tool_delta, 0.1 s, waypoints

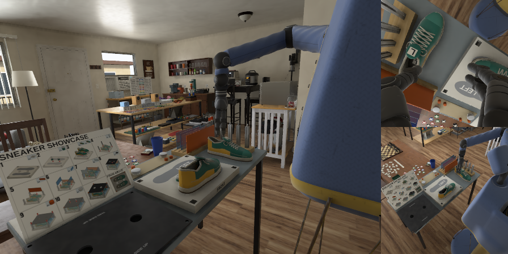R 160 275 1116, -1 100 0, -19 -1 -98, 104, tips 0 -64 177, 15 63 178, -15 62 178. Base. Camera 476, -1 23 97, 100 4 0

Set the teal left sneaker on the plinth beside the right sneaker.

R516438507501500528501t500499500i500500500m500501500 B500500500
